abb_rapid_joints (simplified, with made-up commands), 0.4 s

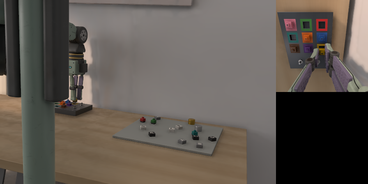R joints -47 103 110 57 68 81 -93, 849 234 775, 0 0 -100, 100 -4 0, 14. Torso joints 581. Base. Camera -241 -390 1027, 94 30 -18, 32 -95 6
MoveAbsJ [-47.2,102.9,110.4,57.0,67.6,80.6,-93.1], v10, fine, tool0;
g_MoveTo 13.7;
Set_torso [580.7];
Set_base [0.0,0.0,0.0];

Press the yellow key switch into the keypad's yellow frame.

MoveAbsJ [-47.2,102.7,110.7,57.0,67.8,80.3,-93.4], v10, fine, tool0;
g_MoveTo 0.0;
Set_base [0.1,0.0,0.0];
